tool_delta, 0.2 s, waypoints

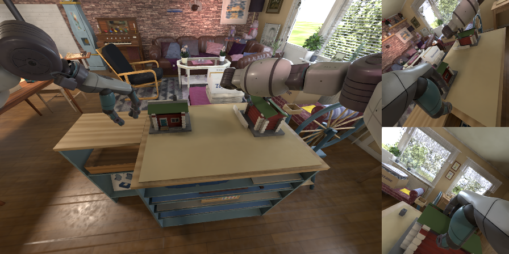R 397 399 678, 47 88 4, 88 -47 9, 60, tips 22 17 153, 30 97 154, 5 98 155. L -224 283 367, 0 100 0, -57 0 -82, 31, tips 21 -32 153, 30 -83 155, 6 -83 155. Base. Head -6 42. Camera 1416, 0 67 74, 100 0 0

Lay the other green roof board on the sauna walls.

R500500500500500500504t500498500i500503500m500503500 L500500500500500500501t500501500i500500500m500500500 B500500500
